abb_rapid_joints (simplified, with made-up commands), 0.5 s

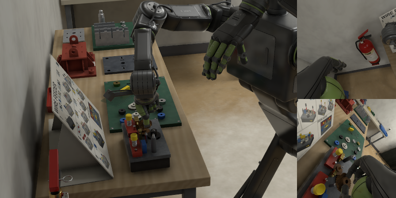R joints 105 4 -118 69 -64 108 -11, 463 -84 990, -13 6 -99, -42 -91 0, 7, tips 18 31 107, 18 62 108, 6 44 65, -9 41 57, -21 41 52. L joints 128 54 -80 113 95 -100 60, 403 212 1278, 0 0 -100, -100 0 0, 96, tips 15 12 123, 21 -106 124, 4 -106 125, -13 -107 122, -28 -104 102. Torso joints 447. Base. Camera 1109 1028 1766, -45 -76 -47, -85 53 -4
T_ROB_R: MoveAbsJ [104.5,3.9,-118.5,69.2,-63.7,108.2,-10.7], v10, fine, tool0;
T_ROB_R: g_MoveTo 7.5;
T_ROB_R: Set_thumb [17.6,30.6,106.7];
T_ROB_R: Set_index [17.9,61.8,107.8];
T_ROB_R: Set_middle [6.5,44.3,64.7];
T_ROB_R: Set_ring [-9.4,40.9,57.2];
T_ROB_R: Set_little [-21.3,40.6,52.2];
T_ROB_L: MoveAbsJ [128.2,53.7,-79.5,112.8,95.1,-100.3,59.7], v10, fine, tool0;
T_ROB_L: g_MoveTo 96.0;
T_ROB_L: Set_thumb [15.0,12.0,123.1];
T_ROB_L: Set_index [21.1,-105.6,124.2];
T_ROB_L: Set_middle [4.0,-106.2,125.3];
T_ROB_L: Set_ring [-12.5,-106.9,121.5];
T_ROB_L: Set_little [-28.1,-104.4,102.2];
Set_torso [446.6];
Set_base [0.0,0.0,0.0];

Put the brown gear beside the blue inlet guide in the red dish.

T_ROB_R: MoveAbsJ [110.6,17.8,-121.9,84.9,-72.3,105.2,-22.3], v200, fine, tool0;
T_ROB_R: g_MoveTo 4.1;
T_ROB_R: Set_thumb [17.5,32.1,105.1];
T_ROB_R: Set_index [18.0,58.3,106.3];
T_ROB_R: Set_middle [6.5,44.3,65.9];
T_ROB_R: Set_ring [-10.4,41.9,58.0];
T_ROB_R: Set_little [-21.4,40.8,52.9];
T_ROB_L: MoveAbsJ [128.1,53.8,-79.5,113.0,95.1,-100.2,59.8], v10, fine, tool0;
Set_torso [447.7];
